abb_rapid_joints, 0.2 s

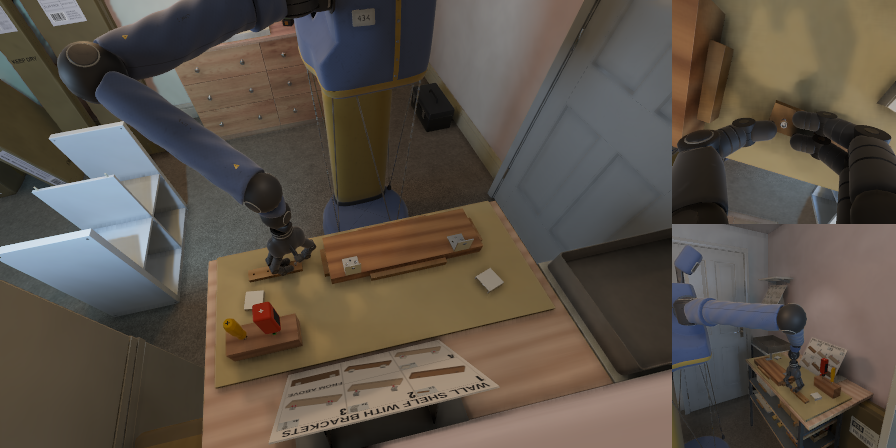R joints 96 60 -123 112 -62 -9 -147, 630 -420 32, 1 0 -100, 29 -96 1, 16, tips 0 -20 158, 15 19 160, -15 19 160. Torso joints 826. Camera 1126 -333 914, -57 7 -82, 22 97 -7
MoveAbsJ [95.9,59.8,-123.4,112.4,-62.1,-8.7,-146.9], vmax, fine, tool0;
g_MoveTo 16.4;
Set_thumb [0.0,-20.1,158.2];
Set_index [15.2,19.0,159.9];
Set_middle [-15.2,18.5,159.6];
Set_torso [826.4];

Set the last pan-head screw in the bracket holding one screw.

MoveAbsJ [95.8,59.8,-123.5,112.4,-62.0,-8.8,-147.0], vmax, fine, tool0;
g_MoveTo 7.8;
Set_thumb [0.0,-15.1,158.2];
Set_index [15.2,14.0,159.9];
Set_middle [-15.2,14.6,159.7];
